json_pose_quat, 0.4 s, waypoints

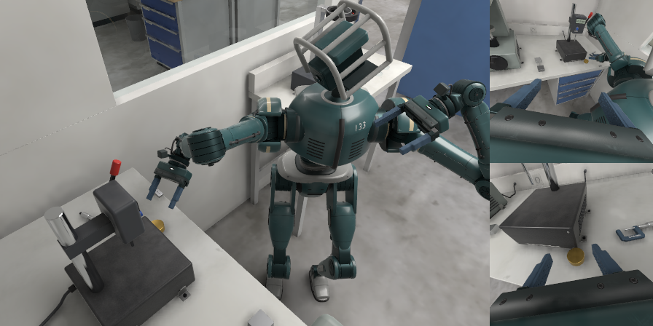R 231 -561 99, 78 -37 -51, -43 -90 0, 76. L 260 92 390, 23 -85 -47, -97 -26 -1, 110. Camera 965 -285 933, -74 0 -67, 0 100 0
{"right": {"position": [0.231, -0.561, 0.099], "rotation": [0.110, 0.848, -0.189, 0.483], "gripper": 0.076}, "left": {"position": [0.260, 0.092, 0.390], "rotation": [0.311, 0.677, -0.525, 0.412], "gripper": 0.110}}

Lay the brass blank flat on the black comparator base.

{"right": {"position": [0.231, -0.561, 0.078]}, "left": {"position": [0.260, 0.092, 0.368]}}
